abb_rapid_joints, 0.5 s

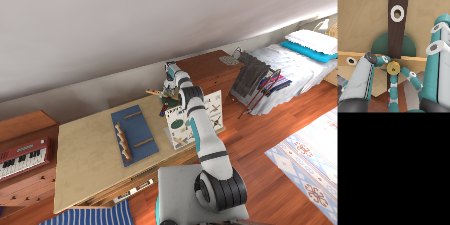R joints -8 72 35 0 73 -9, 799 105 90, 0 0 -100, 95 30 0, 37, tips 0 -27 146, 112 -36 130, 16 21 147, -15 22 147, -113 -37 129. Torso joints 689. Base. Camera 19 181 828, 61 -5 -79, -8 -100 0
MoveAbsJ [-8.0,72.0,35.4,0.1,72.6,-9.4], vmax, fine, tool0;
g_MoveTo 37.5;
Set_thumb [0.0,-26.9,146.4];
Set_index [111.8,-36.2,130.2];
Set_middle [15.9,21.3,146.5];
Set_ring [-15.3,21.9,146.6];
Set_little [-112.8,-36.5,129.2];
Set_torso [689.0];
Set_base [0.0,0.0,0.0];

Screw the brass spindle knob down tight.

MoveAbsJ [-8.0,71.3,36.8,0.1,71.6,-70.1], vmax, fine, tool0;
g_MoveTo 37.8;
Set_thumb [0.0,-26.1,146.5];
Set_index [113.1,-36.5,128.5];
Set_middle [16.1,21.4,146.6];
Set_ring [-14.9,21.7,146.5];
Set_little [-112.6,-36.4,129.4];
Set_base [0.1,-0.1,0.0];
